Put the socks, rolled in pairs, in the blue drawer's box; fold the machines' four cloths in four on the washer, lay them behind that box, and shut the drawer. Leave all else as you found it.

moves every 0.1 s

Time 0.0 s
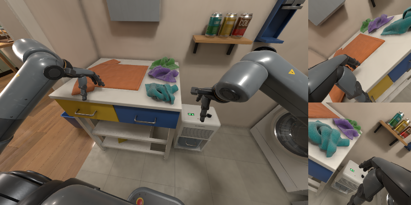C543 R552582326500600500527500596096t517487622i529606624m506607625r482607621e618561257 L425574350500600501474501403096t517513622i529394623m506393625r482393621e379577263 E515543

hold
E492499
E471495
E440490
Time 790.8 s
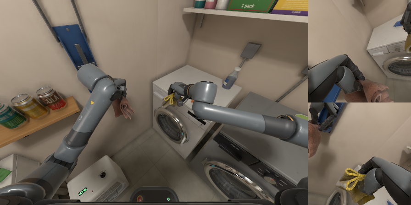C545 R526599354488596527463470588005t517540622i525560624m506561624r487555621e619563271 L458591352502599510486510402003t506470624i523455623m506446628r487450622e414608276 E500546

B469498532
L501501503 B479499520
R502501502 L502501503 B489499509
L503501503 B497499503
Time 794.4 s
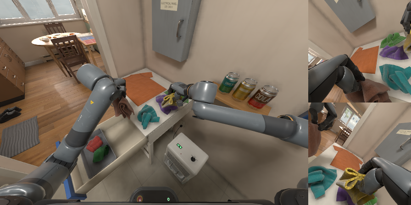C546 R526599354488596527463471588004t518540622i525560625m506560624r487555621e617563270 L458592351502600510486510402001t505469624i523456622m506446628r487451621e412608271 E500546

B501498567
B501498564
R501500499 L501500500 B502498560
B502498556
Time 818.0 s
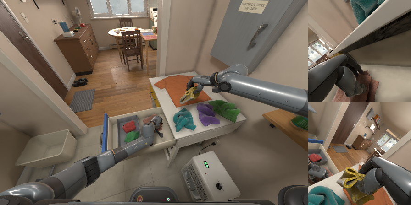C546 R555598364487598515438480576004t519540622i525560625m506559624r487554621e622545262 L508681363511596525462528412031t516477624i526429625m506429624r485429621e432616269 E500546

L481482495t501500500e472494499
L479479495499501500500e469490502
L477475495498501501500e467486503
L477473494497502501500
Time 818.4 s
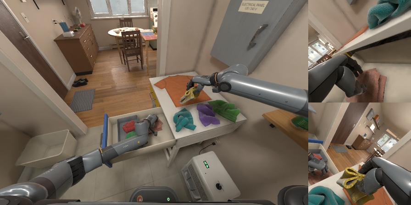C546 R555598364487598515438480576004t519540622i525560625m506559624r487554621e622545262 L498672360511596524461526412031t517477624i526429625m506429625r485429621e418612269 E500546

L477473494497502501500
L476473494497502501500
L476473495498502502500
L476473495498501502500
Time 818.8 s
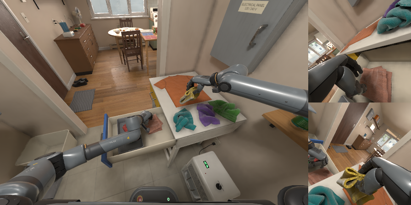C546 R555598364487598515438480576004t519540622i525560625m506559624r487554621e622545262 L488660358510597520458522412031t517477624i526429625m506429625r485429621e405604269 E500546

L477473495497501501500
L477476496497502501500
L477480498498502501500e477474502
L477482499498502501500e479473501
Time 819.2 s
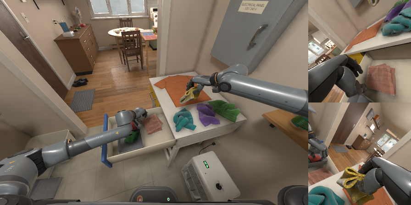C546 R555598364487598515438480576004t519540622i525560625m506559624r487554621e622545262 L479651356508598517455519413031t517477624i526429625m506429625r485429621e394594269 E500546

L477481499498502501500e481474499
L477480498498502501500
L479482498498502501500
L487489499
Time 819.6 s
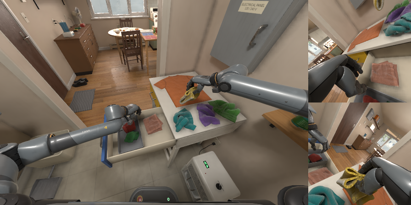C546 R555598364487598515438480576004t519540622i525560625m506559624r487554621e622545262 L468641355507599514452516414031t517477624i526429625m506429625r485429621e386583268 E500546

L496497500499501500500
hold
hold
hold
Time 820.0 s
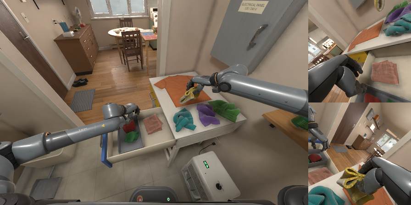C546 R555598364487598515438480576004t519540622i525560625m506559624r487554621e622545262 L467641355507599513451515414031t517477624i526429625m506429625r485429621e385581268 E500546

hold
R490502493500502500500 L494495501
R481504486500505500500 L488490503499501501500
R476503483500507500500 L486488503
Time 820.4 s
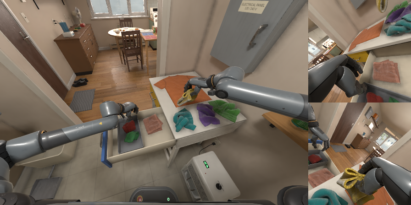C546 R550599360488598516442480579004t519539622i525560625m506559624r487554621e622545262 L463638356507599512451514414031t517477624i526429625m506429625r485429621e383578268 E500546

R476503483500507500500 L486488503499501501500
R476505483500506500500 L486488504499502501500
R476506484500506500500 L486488504
R475508486500506500500 L487489503498501500500
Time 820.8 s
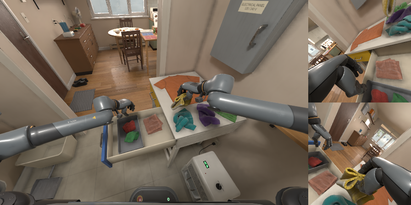C546 R539601353490598517450480584004t519539622i525560625m506560624r487554621e622549262 L457633357506599511449512415031t517477624i526429625m506429625r485429621e381571268 E500546

R474509486499506500500e496516510 L486489503498501500500
R474510486499506500500e494516513 L487490503499501501500
R473511487500506500500 L489491503499501501500
R473511487500505500500 L493493502
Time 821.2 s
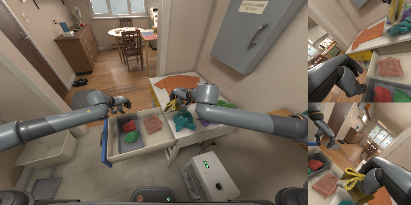C546 R527606348491598518458480589004t518539622i525560625m506560624r487554621e619558268 L452629358505599509447510416031t517477624i526429625m506429625r485429621e379565267 E500546

R473512486499505500500 L496497501
R473511487499506499500
R473512487499506499500 L499499500
R475513488500505500500
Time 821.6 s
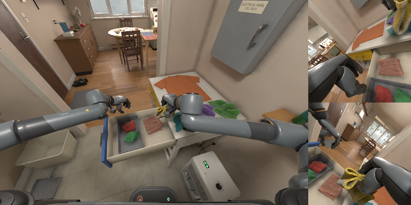C546 R515611342494598517466482592004t518539622i525560625m506560624r487554621e613569276 L451628358505599509447510416031t517477624i526429625m506429625r485429621e379564267 E500546

R479516489499505500500 L500500500
R484520492
R489525495500502500500e488516505
R493528496500502500500
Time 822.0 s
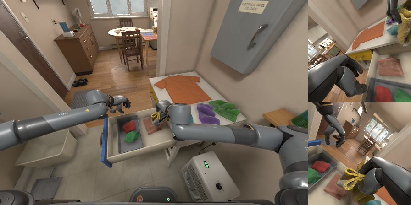C546 R509620339495598517471482594004t518539622i525560625m506560624r487554621e606578280 L452628359505599509447510416031t517477624i526429625m506429625r485429621e379564267 E500546

R495530497499501500500
R495531498499501500500
R496530498
R496530498499501500500
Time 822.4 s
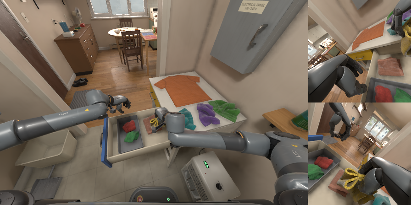C546 R507634338495599516472483595004t518539622i525560625m506560624r487554621e603585279 L452628359505599509447510416031t517477624i526429625m506429625r485429621e379564267 E500546

R496531498e492513498
R495531498500501500500e492512498
R496530498500501500500
R496530498499501500500
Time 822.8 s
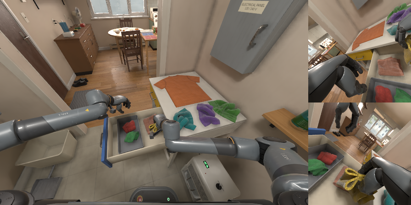C546 R505648337496599515473484595004t518539622i525560625m506560624r487554621e600591277 L452628359505599509447510416031t517477624i526429625m506429625r485429621e379564267 E500546

R496531498
R495530498500501500500
R496528498500501500500e491511498
R498517498
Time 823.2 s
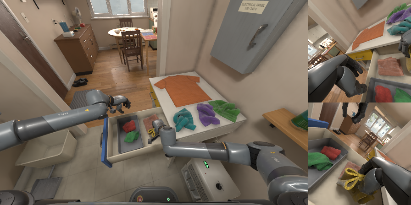C546 R503660336496599515474485595004t517539622i525560625m506560624r487554621e595597276 L452628359505599509447510416031t517477624i526429625m506429625r485429621e379564267 E500546

R500505500
hold
hold
hold
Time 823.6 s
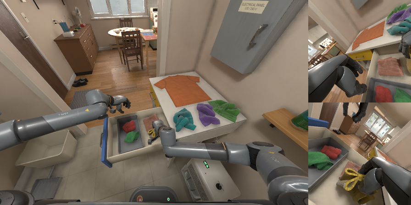C546 R503661336496599515474485595004t517539622i525560625m506560624r487554621e595598276 L452628359505599509447510416031t517477624i526429625m506429625r485429621e379564267 E500546

hold
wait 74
R499500501
R498501508501501500500
R497501516503501501500
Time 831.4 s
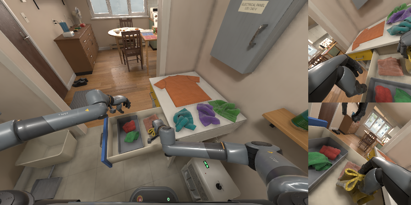C546 R502661338496599516475483595004t517539622i525560625m506560624r487554621e594598276 L452628359505599509447510416031t517477624i526429625m506429625r485429621e379564267 E500546

R496502519504500501500
R497502520505500501500
R496501520505500502500
R497503518504500502500
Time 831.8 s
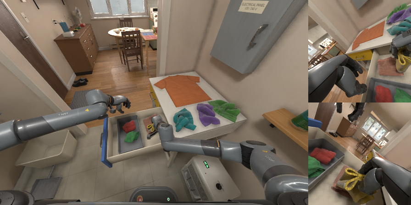C546 R501662347494597523475477594004t517540622i525560625m506560624r487554621e591599277 L452628359505599509447510416031t517477624i526429625m506429625r485429621e379564267 E500546

R498511510505500502500e494505499
R500519500506500501500
R502520493504500501500
R503516491
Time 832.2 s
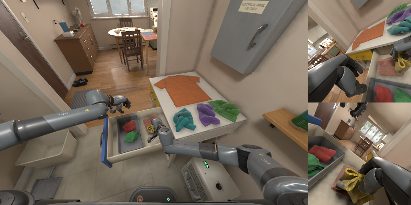C546 R501669347492596529476471592004t517540622i525560625m506560624r487554621e589603275 L452628359505599509447510416031t517477624i526429625m506429625r485429621e379564267 E500546

R503514490
R503515490
R503515490499500499500
R503514489497500499500e501501498
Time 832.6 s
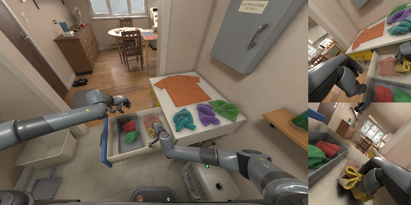C546 R502676343493596527475472593004t517540622i525560625m506560624r487554621e589606271 L452628359505599509447510416031t517477624i526429625m506429625r485429621e379564267 E500546

R503514488496500499500
R504514489496500499500
R503514490495500499500
R502513492495500499500
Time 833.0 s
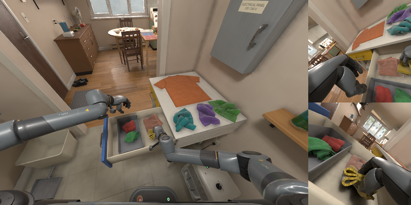C546 R503682338494598521475478594004t517540622i525560625m506560624r487554621e589606271 L452628359505599509447510416031t517477624i526429625m506429625r485429621e379564267 E500546

R502512493495500498500
R501511493495500498500
R500506496
R500502499499500500500
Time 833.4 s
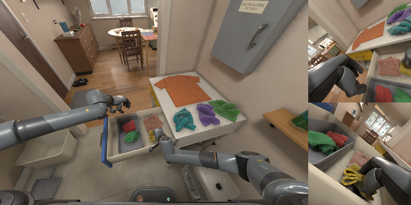C546 R504686335496599516475484595004t517539622i525560625m506560624r487554621e588607270 L452628359505599509447510416031t517477624i526429625m506429625r485429621e379564267 E500546

hold
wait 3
R500500500499500500500t502516494i499488496m500496498r500502501
Rt500502499i500499499m500503500r499509501
R500501500498500500500t500485501i501510500m500512500r499513500
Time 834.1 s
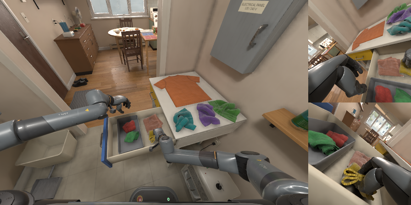C546 R504686336496599515475485596005t517539622i525560625m506561624r487557621e588607271 L452628359505599509447510416031t517477624i526429625m506429625r485429621e379564267 E500546

R500501500498500499500t499480501i501514500m500514500r498517500
Rt500479501i501514500m500513500
R500499500498500500500t500495500i500501500m500499500r500501500
R500496500496500499500t500498500i500501500m500500501r500502500
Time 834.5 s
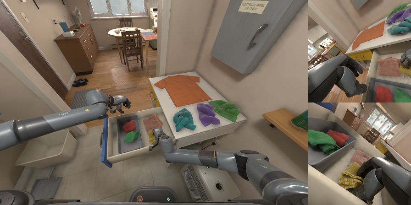C546 R504686335497599512475488596039t517519623i526574625m506575624r485572621e588606271 L452628359505599509447510416031t517477624i526429625m506429625r485429621e379564267 E500546

R501493500496500499500t500497500i500503500m500502500r500505500
R500492499495500499500m500505500
R500492498495500498500
R500491499495500498500t500499500i500501500e502491510
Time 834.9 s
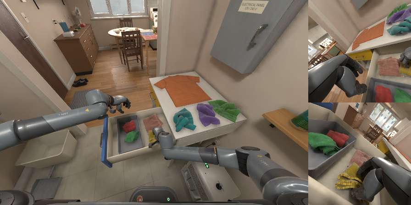C546 R504683335499600505475495597043t517517623i526577625m506577624r485577621e588604274 L452628359505599509447510416031t517477624i526429625m506429625r485429621e379564267 E500546

R501491498495500499500
R501487499
R500483499
R500481499
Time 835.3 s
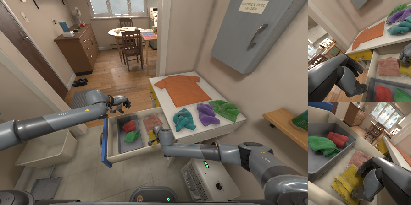C546 R504677334499600500475500597044t517517623i526577625m506577624r485577621e590600277 L452628359505599509447510416031t517477624i526429625m506429625r485429621e379564267 E500546

R500481499
R500481499
R501480499t500503500i500497500m500497500r500497500e506490505
R501476500t500504500i500498500m500499500r500496500
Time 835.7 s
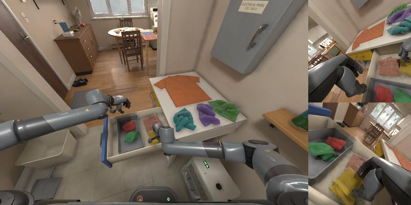C546 R505669334500600501475499597043t517517623i526576625m506576624r485577621e593597278 L452628359505599509447510416031t517477624i526429625m506429625r485429621e379564267 E500546

R501471501501499500500t501511498i500494499m500497499
R501469502t500501500i500499500m500499500
R501469501501500500500t500507499i500495499m500497500
R501469501502500500500t499496501i500501501m500499501e507487505
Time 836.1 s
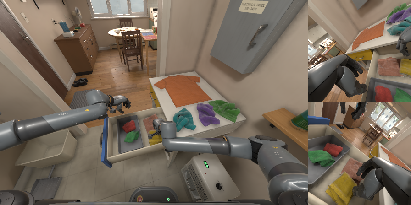C546 R505657335499600502474498597034t517523623i526573624m506574624r485573621e596593279 L452628359505599509447510416031t517477624i526429625m506429625r485429621e379564267 E500546

R502469501502500500500i500501500
R501469501
R501471501501500500500
R501483501
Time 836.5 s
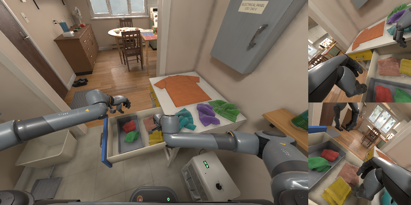C546 R506642335499600504474495597036t516520624i526573624m506573625r485573621e599588281 L452628359505599509447510416031t517477624i526429625m506429625r485429621e379564267 E500546

R500494501
hold
hold
R503483503501498501500 L503493498500499500500
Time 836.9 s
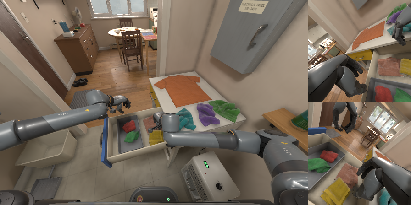C546 R506641335499600505475495597036t516520624i526573624m506573625r485573621e599587281 L452628359505599509447510416031t517477624i526429625m506429625r485429621e379564267 E500546

R506467506502497501500e511480503 L505486497500497500500
R509463507502497501500 L506483496500496500500
R510466508502496500500t500497500i500502500m500503500r500503500 L506484496500495500500
R512472509502496500500 L506485496500495500500
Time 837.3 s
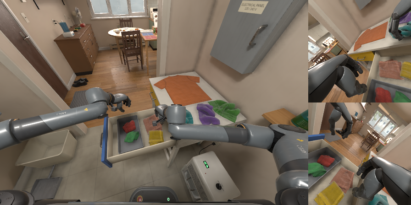C546 R509626339498600508470492595037t516520624i526574624m506574625r485574621e604578282 L454622357505599509452510413031t517477624i526429625m506429625r485429621e378562267 E500546

R513478511501496501500 L506485497500496500500
R516483512501495501500 L506484497500496500500
R517485512502494501500 L506484496500496500500
R518486513502495501500 L506484496500496500500
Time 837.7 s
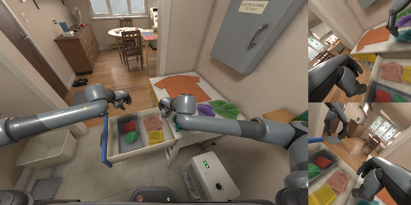C546 R516618344496599510463490592042t516518624i526575624m506576625r485576621e610571279 L456615355505599509458510410031t517477624i526429625m506429625r485429621e378561267 E500546

R518487513501495500500 L506484496500496500500
R517487513501495500500 L506485497500496501500
R517486513502495501500 L506485497500496500500
R518487513502495501500 L506484496500496500500
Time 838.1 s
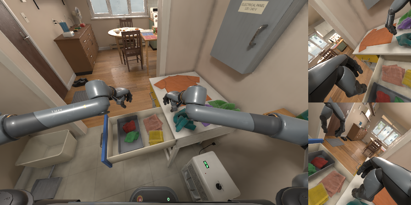C546 R523612350494599511456487589042t516518624i526575624m506576625r485576621e615564275 L459608354504599510464510407031t517477624i526429625m506429625r485429621e379560268 E500546

R518487512501495501500 L506484496500496500500
R518487512501495501500e507480493 L506484496499496500500e502493505
R516488512501495500500 L506485497499496500500e502492506
R510492508501497500500 L503491498e502497504
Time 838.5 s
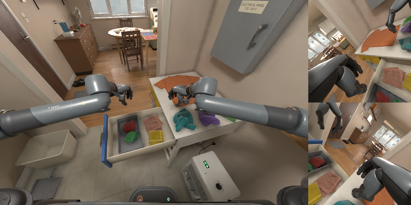C546 R531606355493599512449486585042t516518624i526575624m506576625r485576621e618556272 L462601352503600509470510405031t517477624i526429625m506429625r485429621e379557270 E500546

L500498499500499500500
hold
L500500500
hold
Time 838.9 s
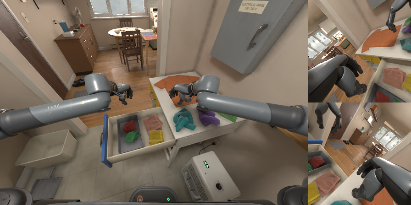C546 R532605356492599513448485584042t516518624i526575624m506576625r485576621e618555271 L462601352503600509471510405031t517477624i526429625m506429625r485429621e379557270 E500546

hold
hold
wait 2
L501500500e501508500
Le503521500
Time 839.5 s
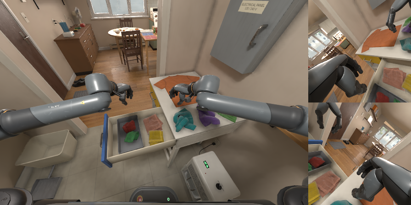C546 R532606356492599513448485584042t516518624i526575624m506576625r485576621e618555271 L462601352503600509471510405031t517477624i526429625m506429625r485429621e379559270 E500546

Le505532499
L500500499e508537499
Le511540498
Le515543498
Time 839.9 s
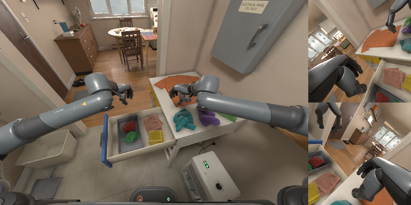C546 R532606356492599513448485584042t516518624i526575624m506576625r485576621e618555271 L462600352503600509471510405031t517477624i526429625m506429625r485429621e383574269 E500546

Le519543498
Le523542498
Le526541498
L501500500e530539498
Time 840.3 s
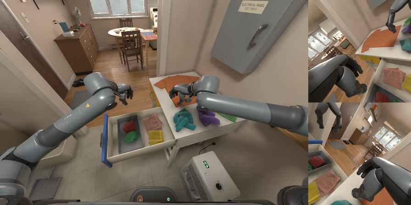C546 R532606356492599513448485584042t516518624i526575624m506576625r485576621e618555271 L462600352504600509471510405031t517477624i526429625m506429625r485429621e392593268 E500546

Le534537498
Le537534498
Le534528498
hold
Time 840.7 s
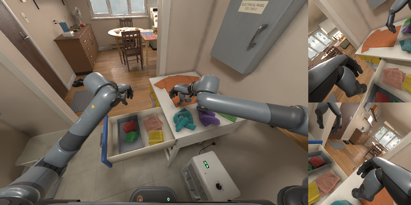C546 R532606356492599513448485584042t516518624i526575624m506576625r485576621e618555271 L462601352503600509471510405031t517477624i526429625m506429625r485429621e407607267 E500546

hold
hold
hold
B500500498
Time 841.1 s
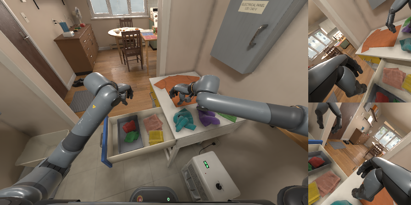C546 R532606356492599513448485584042t516518624i526575624m506576625r485576621e618555271 L462601352503600509471510405031t517477624i526429625m506429625r485429621e408608267 E500546

B500500494
B500500488
B500500483
B500500479
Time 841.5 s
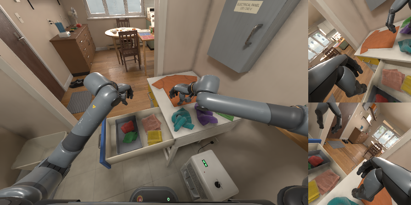C546 R532606356492599513448485584042t516518624i526575624m506576625r485576621e618555271 L462601352503600509471510405031t517477624i526429625m506429625r485429621e408608267 E500546

B500500475
R501500499 B500500470
L501500500 B500500465
B500500461
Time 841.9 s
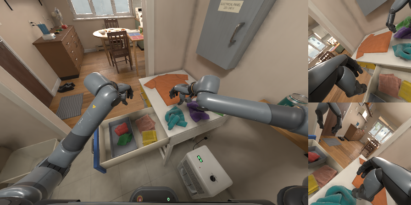C546 R532606356492599513448485584042t516518624i526575624m506576625r485576621e618555271 L462601352503600509471510405031t517477624i526429625m506429625r485429621e408608267 E500546

B500500458
L500500500500501500500 B500500454
L500500500 B500500450
B500500446
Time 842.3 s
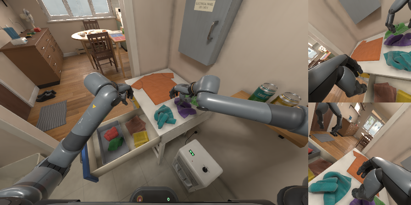C546 R532606356492599513448485584042t516518624i526575624m506576625r485576621e619555269 L462601352503600509470510405031t517477624i526429625m506429625r485429621e409608269 E500546

R501500500 L501499500 B500500443
B500500439
B500500435
B500500432
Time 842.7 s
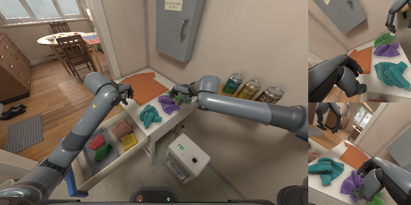C546 R532606356492599513448485584042t516518624i526575624m506576625r485576621e618555271 L462601352503600509470510405031t517477624i526429625m506429625r485429621e408608267 E500546

B500500430
B500500427
B500500424
B500500422
